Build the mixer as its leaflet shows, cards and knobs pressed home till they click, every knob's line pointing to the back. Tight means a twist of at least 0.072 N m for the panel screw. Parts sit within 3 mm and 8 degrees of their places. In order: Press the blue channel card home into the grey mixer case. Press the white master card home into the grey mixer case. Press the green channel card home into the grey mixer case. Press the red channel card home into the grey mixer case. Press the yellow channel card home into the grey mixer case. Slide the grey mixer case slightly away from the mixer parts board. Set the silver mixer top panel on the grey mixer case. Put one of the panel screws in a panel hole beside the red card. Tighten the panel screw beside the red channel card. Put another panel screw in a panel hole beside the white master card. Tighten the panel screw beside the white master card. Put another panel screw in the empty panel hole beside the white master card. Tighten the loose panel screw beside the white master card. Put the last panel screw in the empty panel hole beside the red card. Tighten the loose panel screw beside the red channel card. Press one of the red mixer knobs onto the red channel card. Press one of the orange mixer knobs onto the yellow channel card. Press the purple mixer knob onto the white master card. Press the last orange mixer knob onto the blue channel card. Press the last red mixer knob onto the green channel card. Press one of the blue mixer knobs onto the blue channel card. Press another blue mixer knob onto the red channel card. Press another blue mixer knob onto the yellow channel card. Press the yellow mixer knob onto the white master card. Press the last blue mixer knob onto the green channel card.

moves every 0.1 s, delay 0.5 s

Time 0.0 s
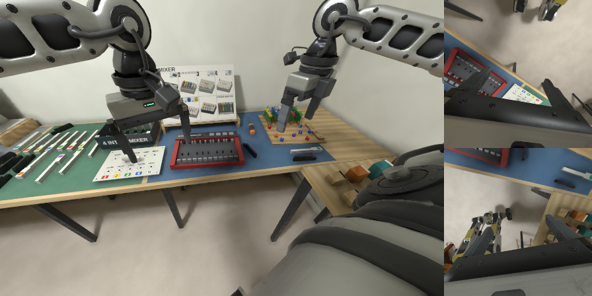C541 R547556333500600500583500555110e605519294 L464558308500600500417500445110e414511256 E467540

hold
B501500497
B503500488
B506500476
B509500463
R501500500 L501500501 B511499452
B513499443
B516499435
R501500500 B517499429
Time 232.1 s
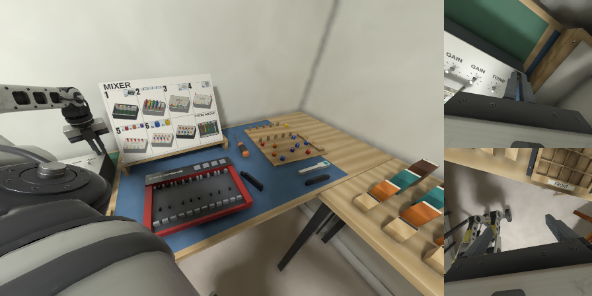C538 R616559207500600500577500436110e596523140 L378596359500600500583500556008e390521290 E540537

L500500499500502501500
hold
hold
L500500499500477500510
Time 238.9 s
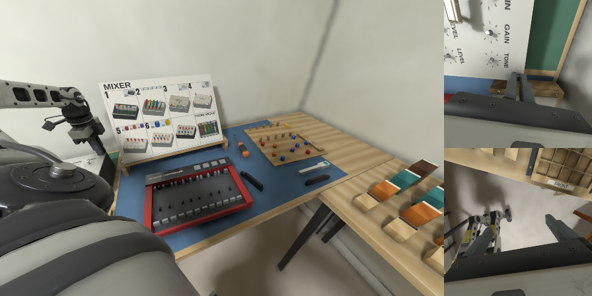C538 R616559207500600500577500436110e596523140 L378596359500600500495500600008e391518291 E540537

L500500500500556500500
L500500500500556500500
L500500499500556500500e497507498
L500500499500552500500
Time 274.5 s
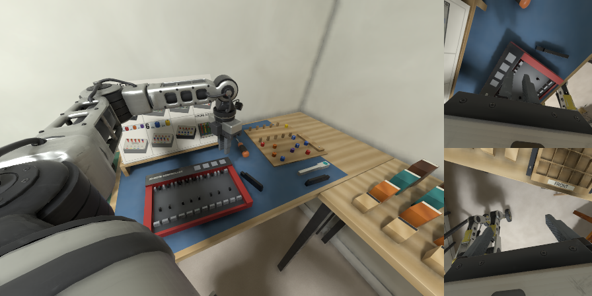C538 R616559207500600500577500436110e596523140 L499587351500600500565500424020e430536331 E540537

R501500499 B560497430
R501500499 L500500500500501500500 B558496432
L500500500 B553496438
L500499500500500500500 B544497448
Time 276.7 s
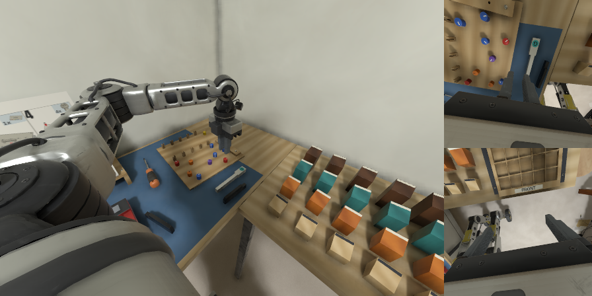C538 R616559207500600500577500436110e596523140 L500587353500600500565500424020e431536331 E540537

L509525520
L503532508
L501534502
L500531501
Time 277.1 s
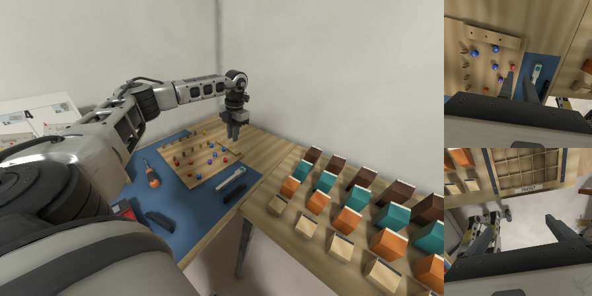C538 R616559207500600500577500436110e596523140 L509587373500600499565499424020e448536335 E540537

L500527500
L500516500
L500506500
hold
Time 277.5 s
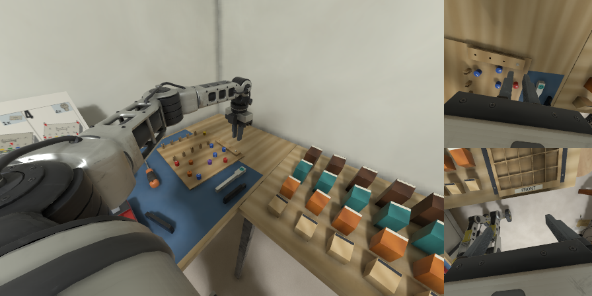C538 R616559207500600500577500436110e596523140 L514596383500600499566500425020e461540335 E540537

hold
hold
hold
L500500499
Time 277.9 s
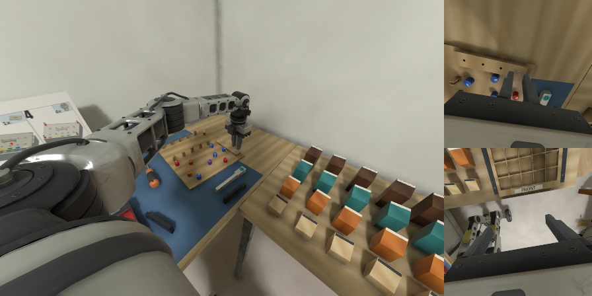C538 R616559207500600500577500436110e596523140 L514607384500600500566500425020e461545335 E540537

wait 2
L499507500
L499514500
L500515500
L500511500
L500506500
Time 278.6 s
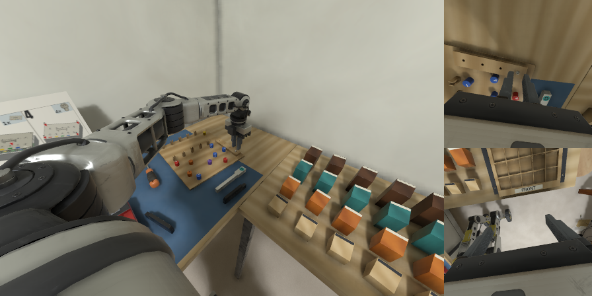C538 R616559207500600500577500436110e596523140 L514607383500600500566500425020e461545335 E540537

hold
hold
L500502500500500500480
hold
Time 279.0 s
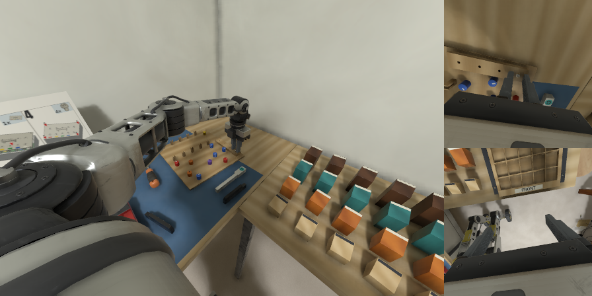C538 R616559207500600500577500436110e596523140 L513612383500600500566500425020e461547334 E540537

hold
hold
hold
hold
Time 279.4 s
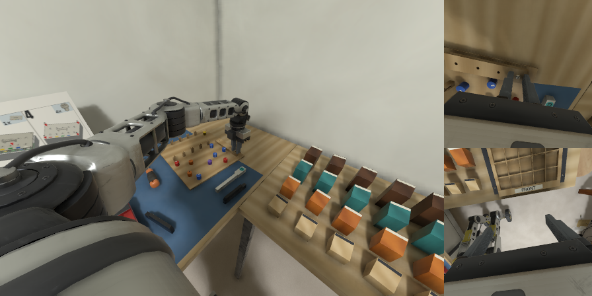C538 R616559207500600500577500436110e596523140 L513613384500600500566500425020e462547335 E540537

L499492500500498500500
L500480500500493500500
L500463501500479500500
L499452499500465500500
L495448495500455500500
L488451489499451500500
L475467478499454500500e462484498
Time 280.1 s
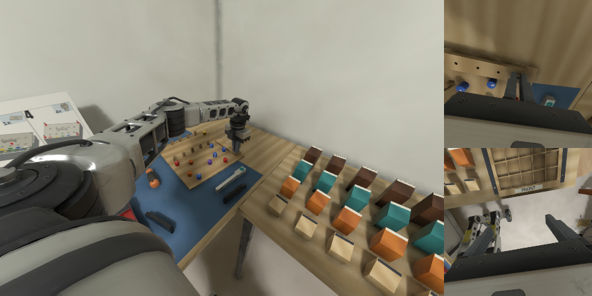C538 R616559207500600500577500436110e596523140 L513611383500600500567500426008e461545335 E540537

L463485467500459500500
L455497459499462500500
L452500456499462500500
L452501455499461501500
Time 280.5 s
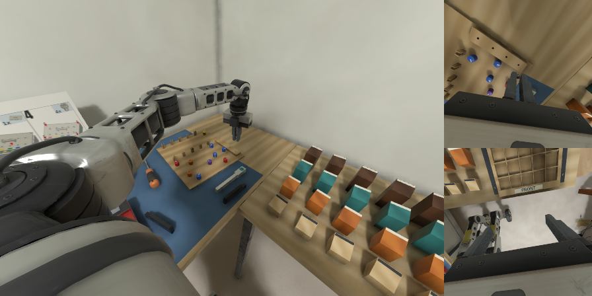C538 R616559207500600500577500436110e596523140 L513594383500600501593500462008e458539335 E540537

L451501455499461500500
L451501455499462500500
L451501455498462500500
L452501455499462500500
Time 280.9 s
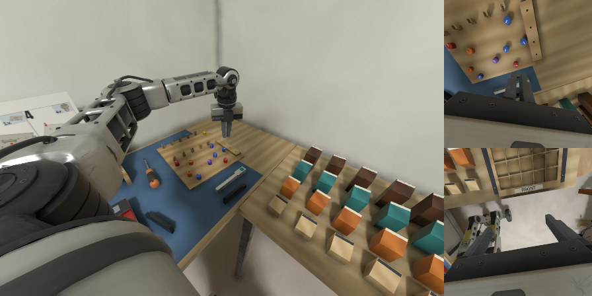C538 R616559207500600500577500436110e596523140 L499585370501600501597499524008e437535333 E540537

L451501455499462500500
L451501455499461500500e458502445
L451501456499461500500e462504437
L454501457499463500500e470505432
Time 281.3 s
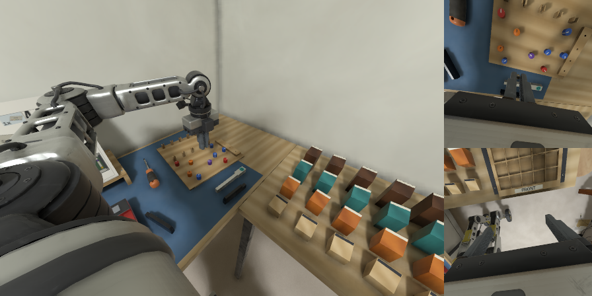C538 R616559207500600500577500436110e596523140 L478585351500600501569499572008e412536321 E540537

L457500459499466500500e477504430
L466501468499473500500e486503441
L476501478499482501500e494502460
L487500489499490501500
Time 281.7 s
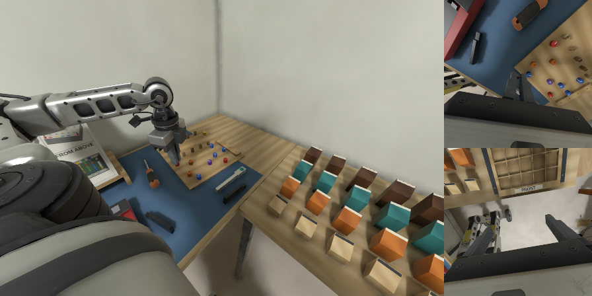C538 R616559207500600500577500436110e596523140 L455584330500600501513499599008e389536293 E540537

hold
hold
hold
hold
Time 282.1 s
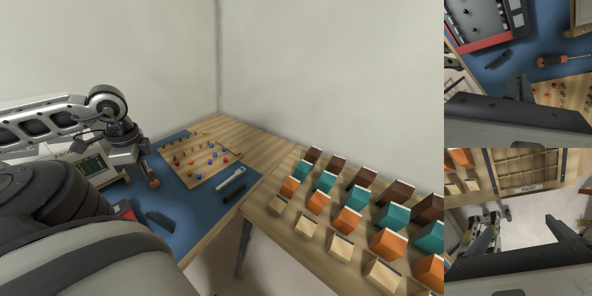C538 R616559207500600500577500436110e596523140 L440585316501600501472499596008e383538272 E540537

hold
B499500504
B498500513
B497500524
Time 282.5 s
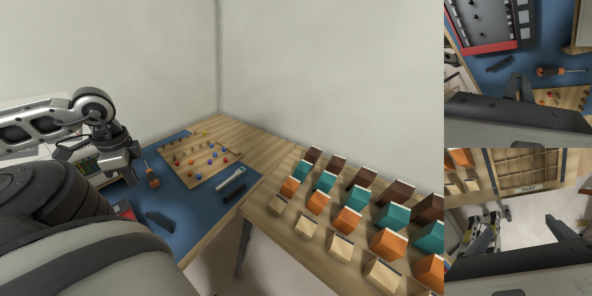C538 R616559207500600500577500436110e596523140 L437584313500600500463500593008e382538266 E540537

R500500501 L499501500 B495500535
B494500544
L499500499 B493500553
B492499561
R500500501 B491499568
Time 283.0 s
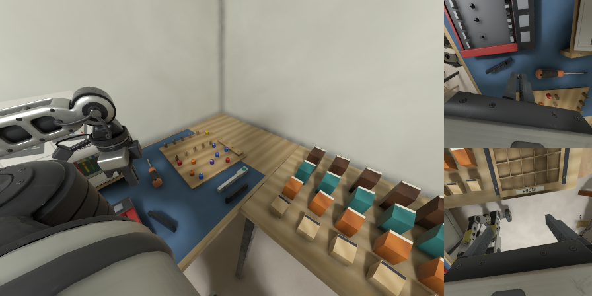C538 R616559207500600500577500436110e595523139 L437584313500600500463500593008e382538268 E540537

B490499573
B489500577
L499500500 B489499580
B489499581
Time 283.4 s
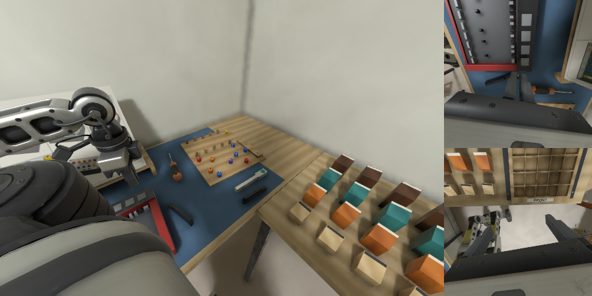C538 R616559207500600500577500436110e596524140 L436585312500600500463500593008e382538266 E540537

B489499580
B490499577
B490499574
B491500569
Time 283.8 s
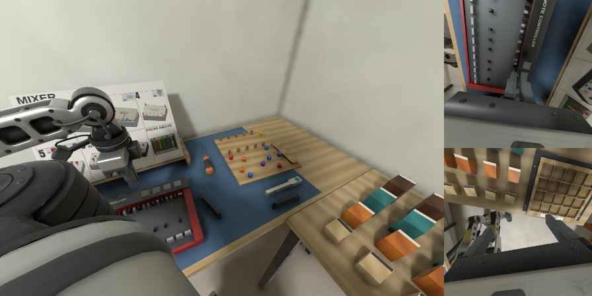C538 R616559207500600500577500436110e595524138 L436585313500600500463500593008e384538269 E540537

B492500563
B493500555
L501500500 B493499546
R500500499 L501500500 B495500537
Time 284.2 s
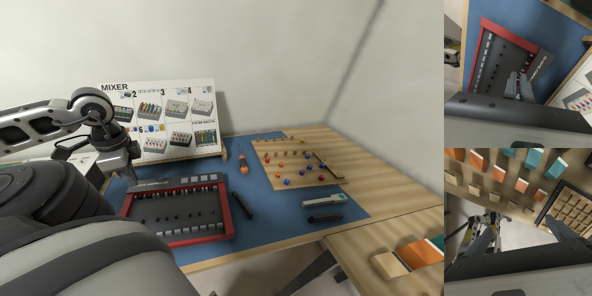C538 R616559207500600500577500436110e595524138 L436585313500600500463500593008e384538269 E540537

B496500527
B498500516
R500500499 L501500501
hold
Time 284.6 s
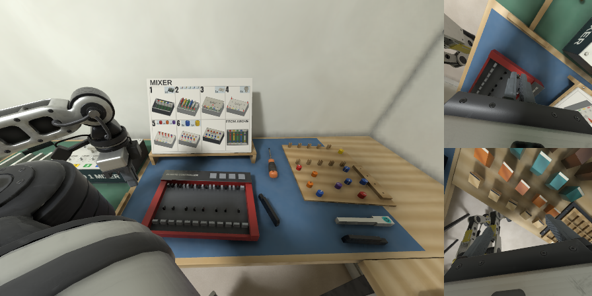C538 R616559207500600500577500436110e597524141 L436585313500600500463500593008e382538266 E540537

hold
hold
hold
L489500506500495500500
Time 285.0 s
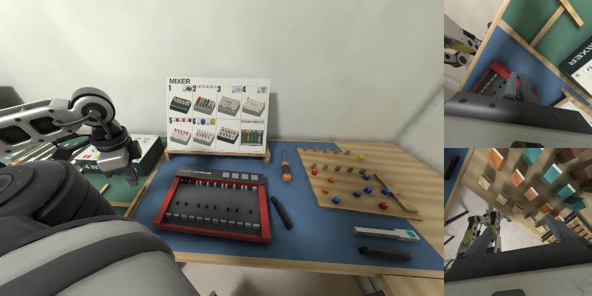C538 R616559207500600500577500436110e596523140 L436585313500600500463500593008e382538266 E540537

L476500512500489500500
L461500520500483500500e499501484
L451500526500479500500e499500487
L444500529500476500500e500499492
L442500530500474501500e500499500
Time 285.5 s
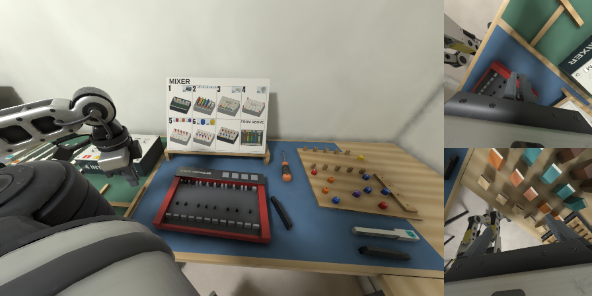C538 R616559207500600500577500436110e596523140 L436585313500600500463500593008e382538266 E540537

L441500530501473501500e500499507
L441501531501474501500e501497512
L441500531500474501500e501498519
L441500531500474501500e502498525
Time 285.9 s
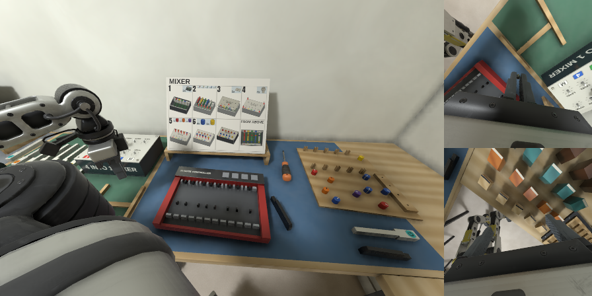C538 R616559207500600500577500436110e596523140 L422585321501600500443501582008e382537261 E540537

L441500532501474501500e502499530
L442500531501474501500e506498535
L447502529500476501500e509498537
L454505525500479501500
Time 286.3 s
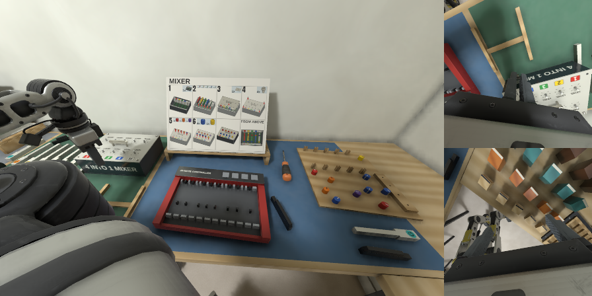C538 R616559207500600500577500436110e596523140 L397585333501600500416501555008e382537263 E540537

L471511516500487501500
L487515508501494501500
L497511503
hold
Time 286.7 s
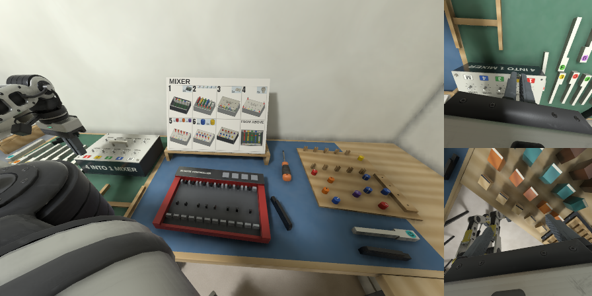C538 R616559207500600500577500436110e596523140 L372585346501600500402501519008e383536276 E540537

hold
hold
hold
hold
